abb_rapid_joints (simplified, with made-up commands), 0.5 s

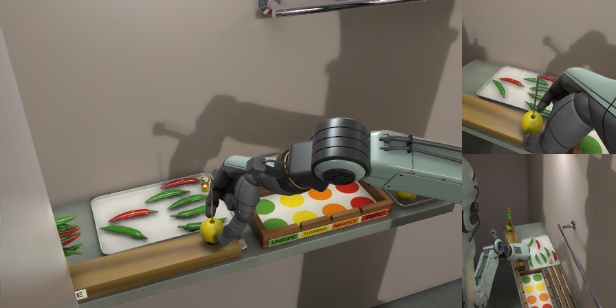R joints -29 -16 117 -27 -64 80, 483 150 761, 29 37 -88, 79 -62 -1, 30, tips 20 22 148, 20 90 150, 8 53 85, -14 48 77. Torso joints 614. Camera 167 623 1296, 43 -70 -57, -85 -53 1
MoveAbsJ [-28.8,-16.4,117.4,-26.6,-64.2,80.4], v10, fine, tool0;
g_MoveTo 30.1;
Set_thumb [20.2,22.1,148.4];
Set_index [19.6,90.0,149.6];
Set_middle [8.1,52.6,85.0];
Set_ring [-13.6,48.3,77.2];
Set_torso [614.1];

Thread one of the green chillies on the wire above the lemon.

MoveAbsJ [-29.1,-15.5,118.7,-26.4,-68.5,78.1], v20, fine, tool0;
g_MoveTo 31.4;
Set_thumb [19.1,21.2,148.4];
Set_index [19.6,90.9,149.7];
Set_middle [8.1,52.7,89.6];
Set_ring [-13.7,48.6,78.8];
